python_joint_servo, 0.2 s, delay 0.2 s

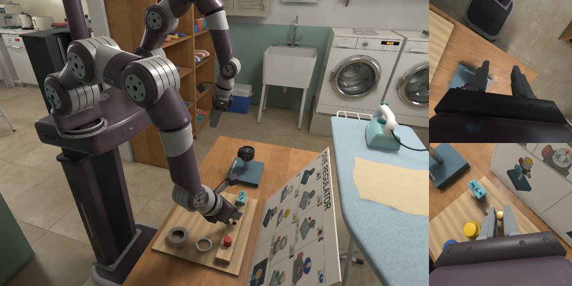R joints 12 54 31 86 102 42 12, 509 -137 875, 39 59 -71, 84 -54 1, 17. L joints 0 26 15 119 0 36 22, 325 188 1005, -28 0 -96, -37 92 10, 46. Torso joints 799. Base. Camera 621 -679 1453, -27 81 -52, 95 32 1
right.servo_j([0.214, 0.936, 0.542, 1.497, 1.777, 0.735, 0.211])
right.gripper.move(0.017)
left.servo_j([0.001, 0.453, 0.254, 2.085, 0.007, 0.626, 0.385])
left.gripper.move(0.046)
torso.move(0.799)
base.move(0.000, 0.000, 0.000)

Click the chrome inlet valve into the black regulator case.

right.servo_j([0.175, 0.795, 0.588, 1.520, 1.672, 0.745, -0.121])
right.gripper.move(0.000)
